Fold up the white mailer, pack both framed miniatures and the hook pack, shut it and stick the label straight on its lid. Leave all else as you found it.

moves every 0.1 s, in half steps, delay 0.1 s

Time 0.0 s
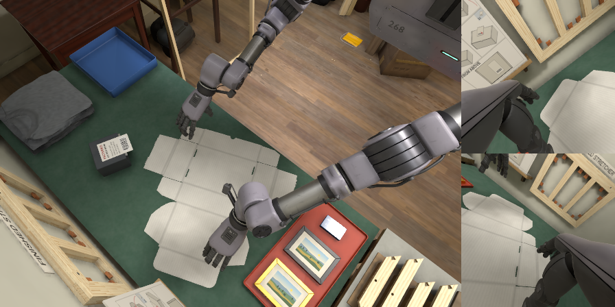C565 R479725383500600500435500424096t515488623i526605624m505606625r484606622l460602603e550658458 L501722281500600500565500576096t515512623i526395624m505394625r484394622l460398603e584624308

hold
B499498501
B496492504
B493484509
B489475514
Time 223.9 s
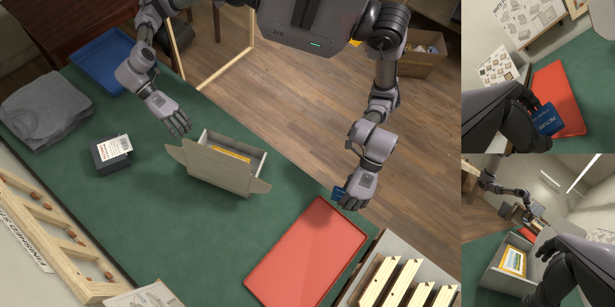C565 R462716378527594479575466443075t515502624i525592625m505592625r485592622l463589609e435682480 L602732321496599490537511592045t515487624i523427625m505427626r487427622l468433610e649720413

B500477500
B500466500
B501457500
L496502502 B501449501
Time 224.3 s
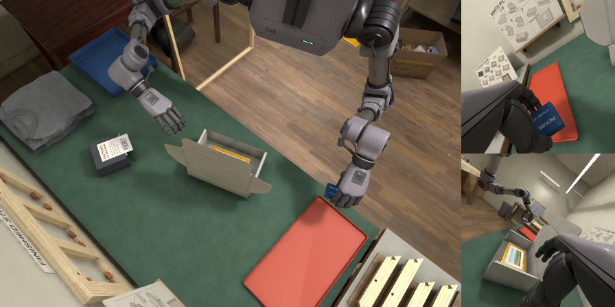C565 R452716381527594479575466443075t515502624i525592625m505592625r485592622l463589609e424682484 L593732325496599490537511592045t515487624i523427625m505427626r487427622l468433610e638720418

B501442501
B500437501
B501433500
B501429500
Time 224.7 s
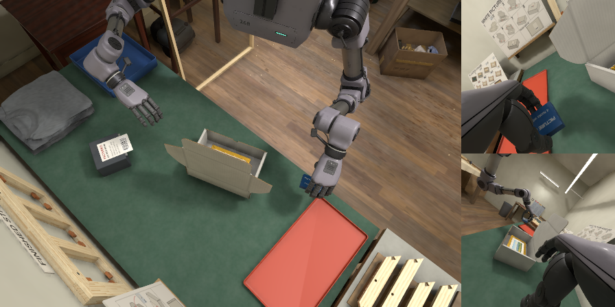C565 R433716389527594479575466443075t515502624i525592625m505592625r485592622l463589609e407682491 L574732332496599490537511592045t515487624i523427625m505427626r487427622l468433610e621720424

B501427500
B501427501
B501429501
B500432501
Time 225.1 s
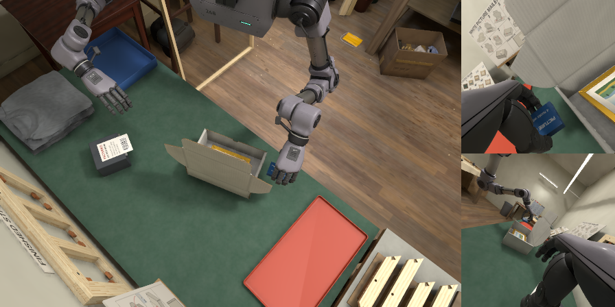C565 R401716401527594479575466444075t515502624i525592625m505592625r485592622l463589609e372682504 L542732344496599490537511592045t515487624i523427625m505427626r487427622l468433610e586720438

Lt500487498m500505498 B500435500
B501440500
B501448500
B501455501
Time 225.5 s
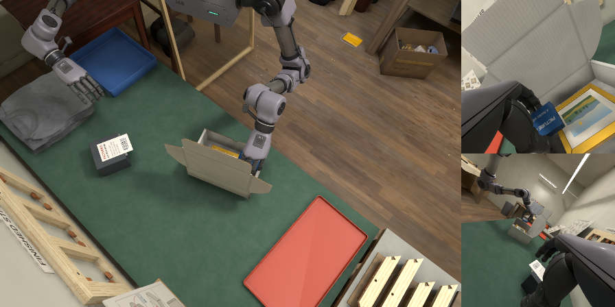C565 R379716409527594479575466444075t515502624i525592625m505592625r485592622l463589609e353682511 L520733353496599490537511592045t515487624i523427625m505427625r487427622l468433610e567720445

B500464501
B500473500
B500483500
B500493500
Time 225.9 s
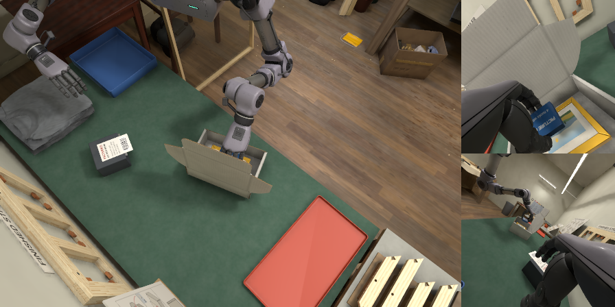C565 R365716415527594479575466444075t515502624i525592625m505592625r485592622l463589609e338682516 L505732359496599490537511592045t515487624i523427625m505427625r487427622l468433610e552720451

hold
hold
hold
hold
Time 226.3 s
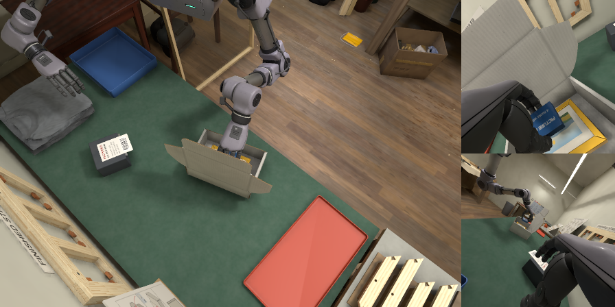C565 R364716415527594479575466444075t515502624i525592625m505592625r485592622l463589609e337682517 L504732359496599490537511592045t515487624i523427625m505427625r487427622l468433610e551720452

L496524493512500496500
L493550488520500491500
L492572489517500493500
L495580496
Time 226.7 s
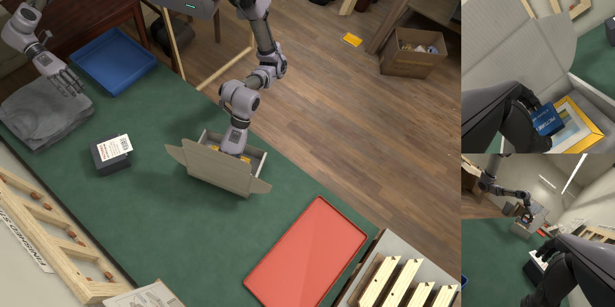C565 R363716415527594479575466444075t515502624i525592625m505592625r485592622l463589609e337682517 L503739358499600499537501593045t515487624i523427625m505427625r487427622l468433610e543723449

L502564504
L502540504
L499518498
hold
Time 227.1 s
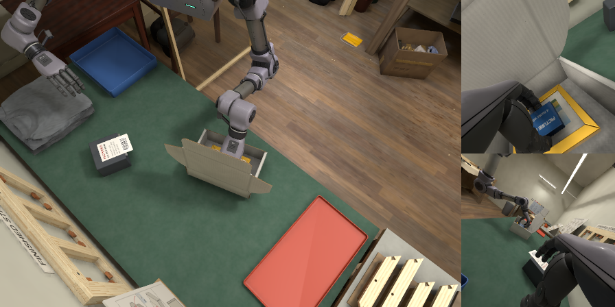C565 R363716415527594479575466444075t515502624i525592625m505592625r485592622l463589609e337682517 L503750358500600500537500593045t515487624i523428625m505427625r487427622l468433610e540724453

Lt502486499i500504500m500503500r500502499
hold
Lt501490500i500503500m500502500r500501500
Lt500496500i500501500m500501500r500500501
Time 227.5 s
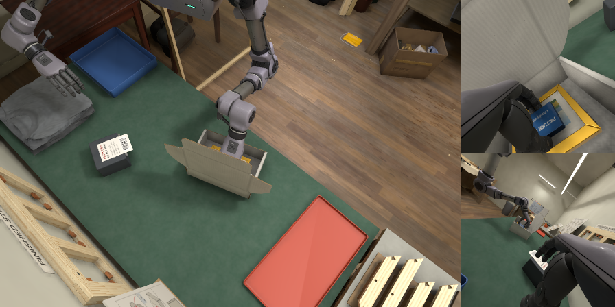C565 R363716415527594479575466444075t515502624i525592625m505592625r485592622l463589609e337682517 L503750358500600500537500593045t515489624i523429625m505428625r487427622l468433610e540724453

Lt499500500i500500499m500499500r500499500
L501506502t500501500i500499500r500499500l500499500
Li500499500m500498500r500498500l500498500
Lt500501500i500499500m500498500r500498500
Lt500503500i500496500m500496500r500496500l499496500
Lt500507500i501489500m500489500r499492500l498492500
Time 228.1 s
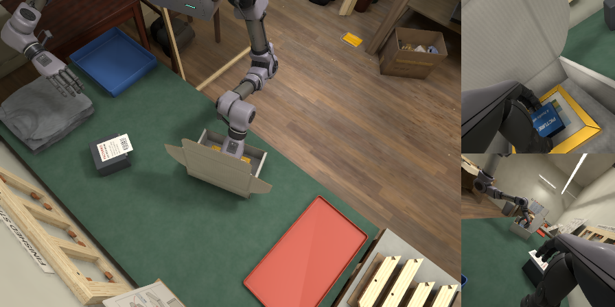C565 R363716415527594479575466444075t515502624i525592625m505592625r485592622l463589609e337682517 L503750358500600500537500593048t515490624i523427625m505426625r487425622l467431610e540724453

Lt500510500i502483500m500484500r499488500l498488500
Lt500512500i502481500m500482500r499489500l497485500
Lt501509500i502484500m500485500l497488499
Lt501504499i501490499m500489500
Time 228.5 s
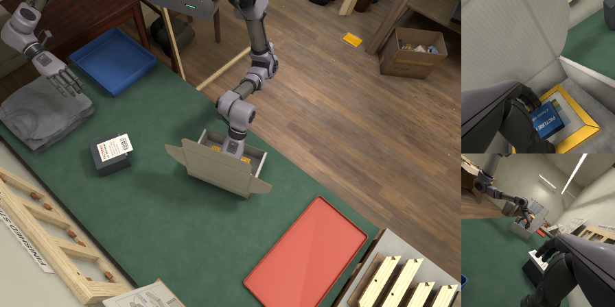C565 R363716415527594479575466444075t515502624i525592625m505592625r485592622l463589609e337682517 L503750358500600500537500593076t515501624i525408625m505411624r486412622l464414610e540724453

Lt500498500i500499500m500496501
Lt500494500i499506500m500503501
Lt500495501i500505501m500502501
Lt500491501i500506501m500504501
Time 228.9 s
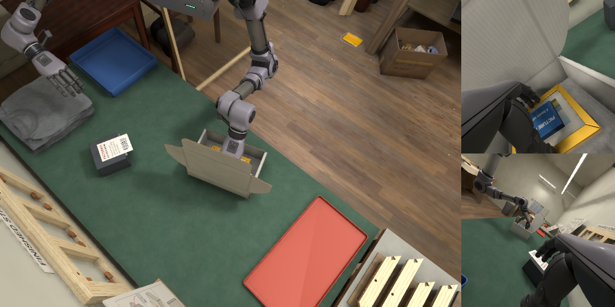C565 R363716415527594479575466444075t515502624i525592625m505592625r485592622l463589609e337682517 L503750358500600499537501593078t515500624i525407625m505407624r485411622l464413610e540724453

Lt500487501i499507501m500506501
Lt500486500
Li500504500m500505500
Lt501491500i500504500m500504500
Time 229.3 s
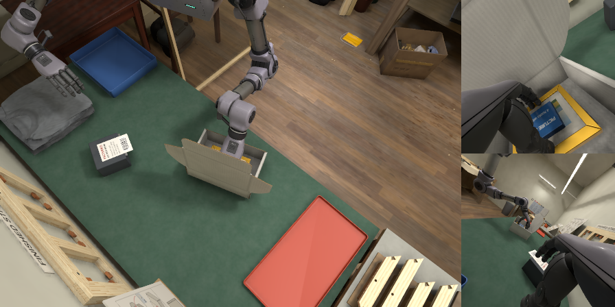C565 R363716415527594479575466444075t515502624i525592625m505592625r485592622l463589609e337682517 L503750358500600500537500593064t515491625i524414626m505410625r485411622l464413610e540724453

Lt501497500i500501500m500502500
Lt501500500
Lt500502500i500499500m500499500
L501500502t500503500i500498500
L501466502t500504500
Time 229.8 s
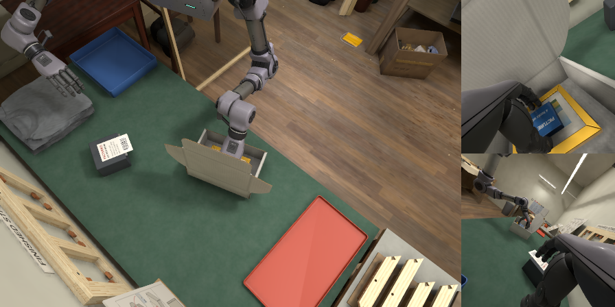C565 R363716415527594479575466444075t515502624i525592625m505592625r485592622l463589609e337682517 L503750358500600500537500593061t515489624i524415626m505413625r485411622l464413610e540724453

L504428503498500501500i500498500
L514406501487500505500t500504500i500498500m500499500
L524418507481500508500
L517450511485500506500
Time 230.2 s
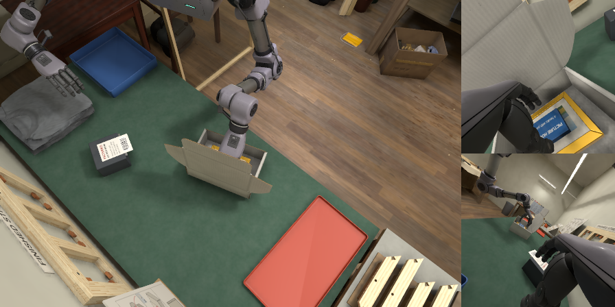C565 R363716415527594479575466444075t515502624i525592625m505592625r485592622l463589609e337682517 L505736358498600494537506593068t515494625i524412626m505411625r485411622l463413610e553719450

L506482506
hold
hold
hold
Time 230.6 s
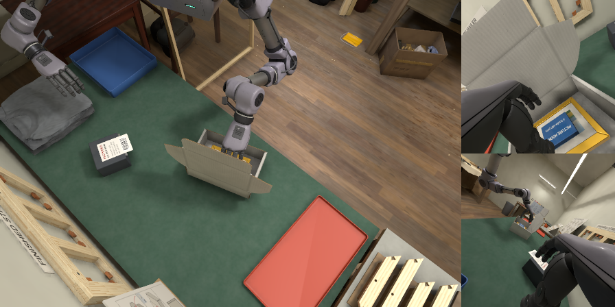C565 R363716415527594479575466444075t515502624i525592625m505592625r485592622l463589609e337682517 L506732359496599490537511592069t515495625i524412626m505411625r485411622l463413610e557717451

hold
L502500499
hold
hold
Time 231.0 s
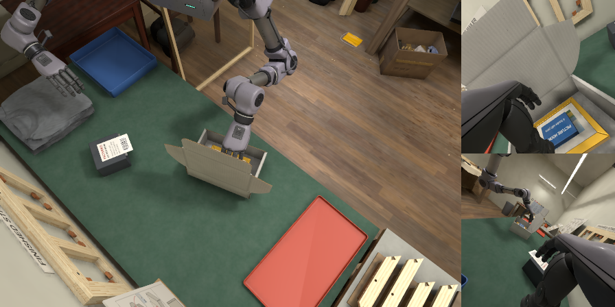C565 R363716415527594479575466444075t515502624i525592625m505592625r485592622l463589609e337682517 L507732359496599490537511592069t515495625i524412626m505411625r485411622l463413610e558716451

hold
L500500500
hold
B499503500
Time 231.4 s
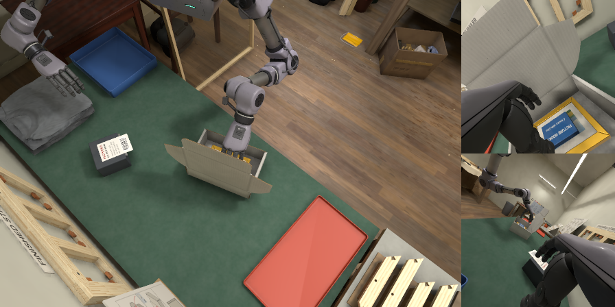C565 R363716415527594479575466444075t515502624i525592625m505592625r485592622l463589609e337682517 L507732359496599490537511592069t515495625i524412626m505411625r485411622l463413610e558716451

B496510500
B493521500
B489532499
B485542499
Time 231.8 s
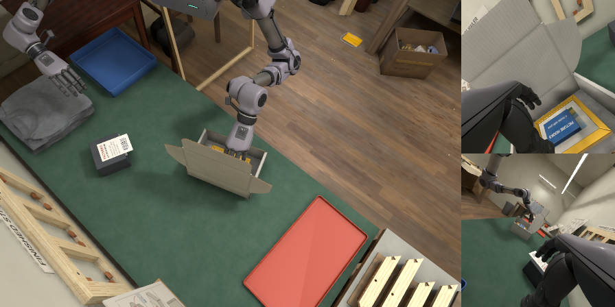C565 R367716415527594479575466444075t515502624i525592625m505592625r485592622l463589609e341682517 L510732359496599490537511592069t515495625i524412626m505411625r485411622l463413610e562716451

B481550499
B479557499
B477563499
B477564499
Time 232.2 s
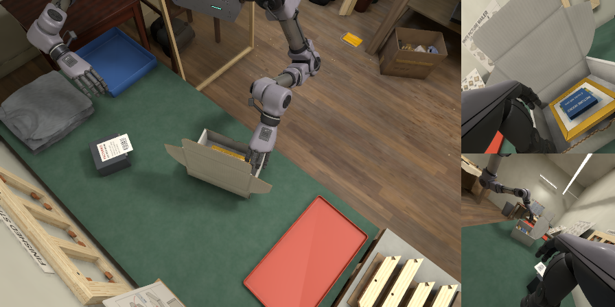C565 R392716415527594479575466443075t515502624i525592625m505592625r485592622l463589609e369682517 L535732358496599490537511592069t515495625i524412626m505411625r485411622l463413610e590716449

B476565499
B477563499
B478561499
B480556499
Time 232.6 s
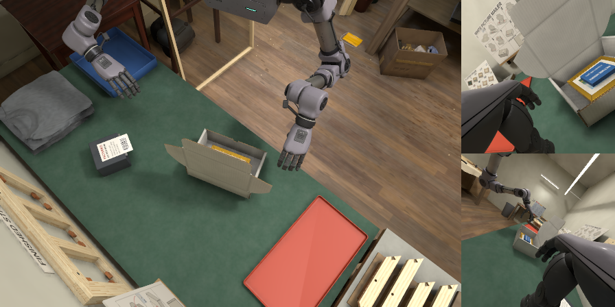C565 R420716414527594479575466443075t515502624i525592625m505592625r485592622l463589609e397682516 L563732357496599490537511592069t515495625i524412626m505411625r485411622l463413610e618716448

B482548499
B485539499
B489530500
B493519500
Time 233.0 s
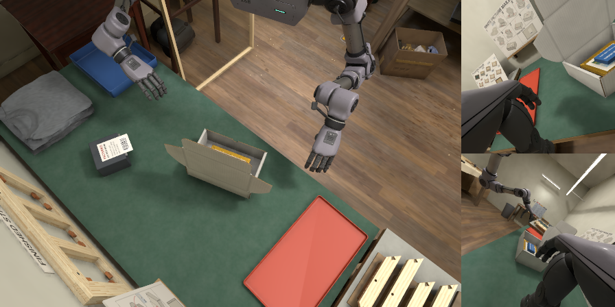C565 R441716414527594479575466443075t515502624i525592625m505592625r485592622l463589609e416682516 L584732356496599490538511592069t515495625i524412626m505411625r485411622l463413610e637716448

hold
hold
hold
hold
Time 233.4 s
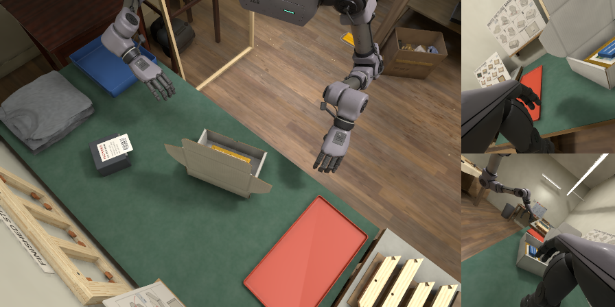C565 R443716414527594479575466443075t515502624i525592625m505592625r485592622l463589609e418682516 L586732356496599490538511592069t515495625i524412626m505411625r485411622l463413610e639716448

hold
hold
hold
R506484460505506488500 L465496507503512510500t500503500i500497500m500497500r500498500l499496499
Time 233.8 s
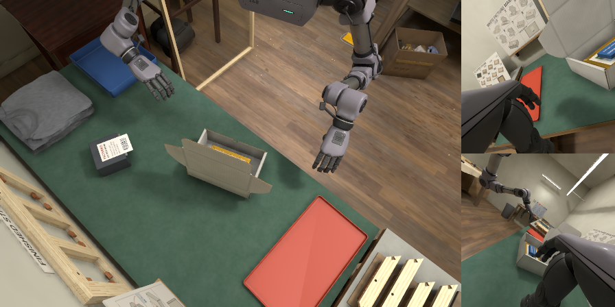C565 R444716414527594479575466443075t515502624i525592625m505592625r485592622l463589609e418682516 L587732356496599490538511592069t515495625i524412626m505411625r485411622l463413610e639716448

R512468421512514476500 L432492513506526520500t500506500i501494500m500494500r499494500l499493498
R520456397514516470500 L415490511507532526500t500509500i501491500m500491500r499491500l498492497
R518456398514516470500 L413490510508532528500t500510499i501490499m500490500r499490500l498492497
R518458402515518469500 L411492516508532528500t501510499i501491499m500490500r499490500l498493497
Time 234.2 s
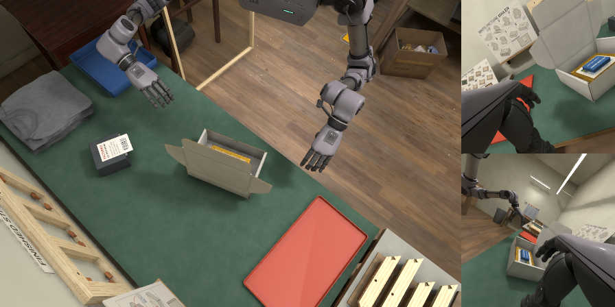C565 R446711401538591483565460435075t515502624i525592625m505592625r485592622l463589609e426699499 L575731358484599494549513586081t515501625i525405626m505405625r485405622l462407608e633719446

R518460402515518469500 L412492518508532528500t501510497i501490497m500489498r499490498l499494497
R518458402514518470500 L413490515508532528500t500510496i501490496m500489497r499489496l498492495
R518458402514518470500 L412490513508532528500t500510495i501490494m500489495r499490495l498490493
R517460405514518470500 L412492513506532528500t500511495i501489493m500489494r499489494l497488491
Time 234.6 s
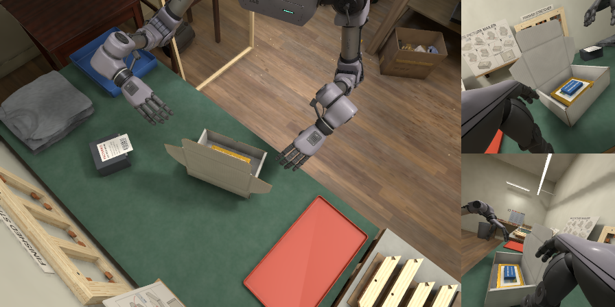C565 R451702381556582487547455424075t515502624i525592625m505592625r485592622l463589609e437707473 L557729362466594505564519574096t515515622i526392623m505391624r484391620l460398603e621723442

R518460402514518470500 L409494517509532529500t500512494i501489492m500489492r499489493l498490493
R517460405512518471500 L413492515508532528500t500511492i501489492m500489492r499490492l498491492
R517460405512518471500 L412490513508532528500t500511490i501489491m500490491r499492493l498490490
R516462403514518470500 L412492513508532528500t500509492i501489490m500490490r499492493
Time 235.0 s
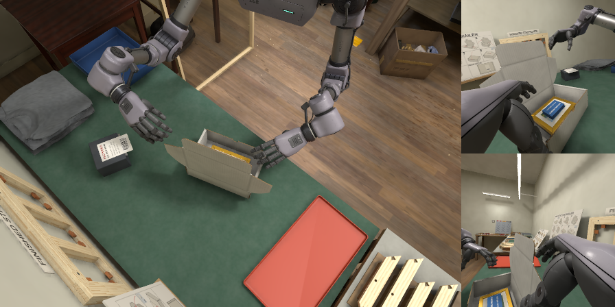C565 R456692359572568487525456414075t515502624i525592625m505592625r485592622l463589609e448703449 L536727365450584520576531558096t515531613i528377612m505375613r482376610l457383592e604726437

R519462404514518470500 L411494511508530528500i501493493m500493493r499492493l498493492
R530468407511516474500 L409500508506528524500
R545478415509514479500 L410506501504524520500r500497497
R565494431506510486500 L415520489503516514500
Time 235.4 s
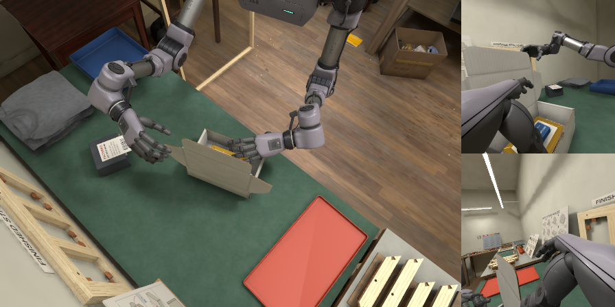C565 R463684339583553485508462408075t515502624i525592625m505592625r485592622l463589609e456695435 L517726367442573536580542543096t515538607i529368604m505367605r481368603l455376583e587726431

R576506451 L429528481
R554512474500504500500 L457522487501502502500
R524506490 L481510494
R502502499
